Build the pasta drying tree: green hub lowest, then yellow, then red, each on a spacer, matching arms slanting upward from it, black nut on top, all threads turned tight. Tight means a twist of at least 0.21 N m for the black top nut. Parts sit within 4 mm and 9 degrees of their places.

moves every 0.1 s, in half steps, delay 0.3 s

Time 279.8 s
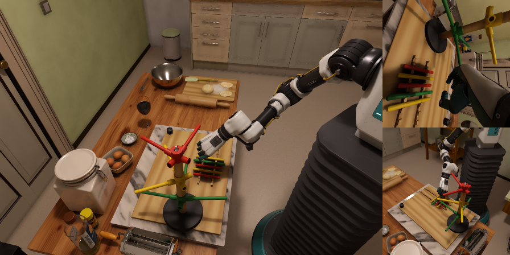C543 R511709428468586540432508427010t518529607i518566608m507543574r490540566l479539560e606662473

R514524519469482479500
R513520515473482484500
R510514512477484488500
R508510509481486493500
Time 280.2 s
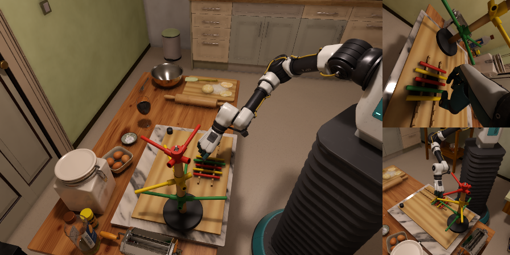C543 R514717433485597518444507417010t518529607i518566608m507543574r490540566l479539560e595642488

R508508506483488496500
R509508508485488495500
R510506505486490496500
R508506503487490498500
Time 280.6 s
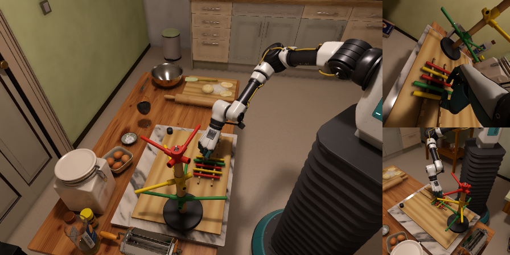C543 R516721435490599501454497411010t518529607i518566608m507543574r490540566l479539560e589631492

R508506503486488499500
R507506505483486499500
R507506505480482501500
R509510508477480501500
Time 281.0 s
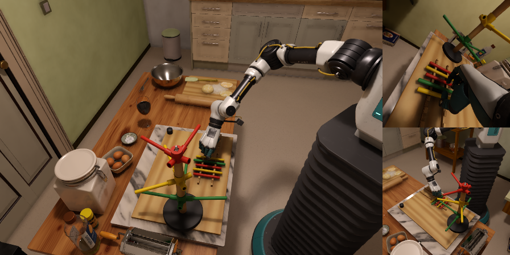C543 R518723437492599491461489409010t518529607i518566608m507543574r490540566l479539560e585627492

R508510509476478503500
R507508508480482504500
R505504506485486505500
hold
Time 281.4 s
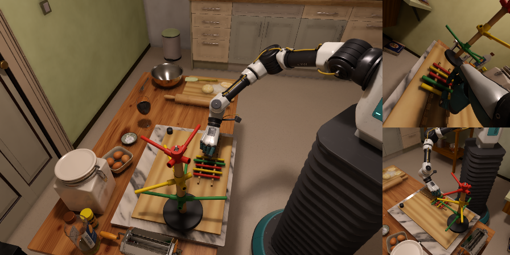C543 R519725438493597476472475407010t518529607i518566608m507543574r490540566l479539560e585632490

hold
R502498499500500500500
hold
hold
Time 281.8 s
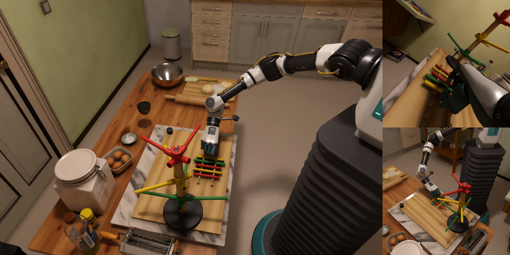C543 R520726439493594467481466408010t518529607i518566608m507543574r490540566l479539560e585638486

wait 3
R502496496
hold
hold
R500498497
hold
